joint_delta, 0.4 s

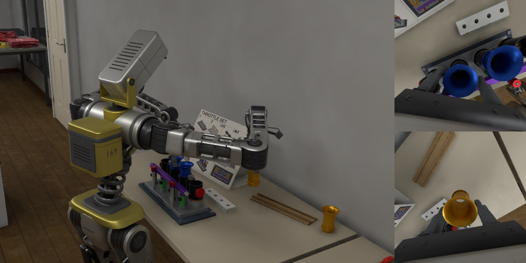R joints 80 73 -71 108 -90 100 80, 400 -359 248, 0 -1 -100, -71 -70 0, 66. L joints 95 26 -105 112 -96 69 31, 387 31 166, 9 -13 -99, -83 -56 0, 80. Torso joints 467. Base. Camera -974 -1186 931, 73 59 -33, 64 -77 2

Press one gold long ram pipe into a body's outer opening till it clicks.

R510476508500506511504490 L519506519503533520489500 B500500500
